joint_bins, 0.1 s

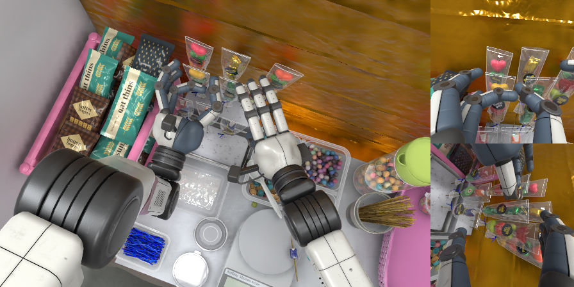R joints 61 6 128 65 -160 -12 11, 752 89 229, 68 61 -40, 37 19 91, 126, tips 0 -75 145, 23 74 147, 0 75 146, -23 74 146. L joints 102 -4 0 64 6 88 88, 778 210 244, 100 3 2, 3 -100 0, 0, tips 0 31 145, 23 -43 147, 0 16 121, -23 -43 147. Torso joints 28. Camera 518 83 964, 21 7 -98, 34 -94 1

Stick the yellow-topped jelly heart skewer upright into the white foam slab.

128 128 128 128 128 128 128 255 128 128 128 128 128 128 128 128 128 128 128 128 128 129 128 125 128 126 128 0 128 128 128 128 128 128 128 128 128 128 128 128 128
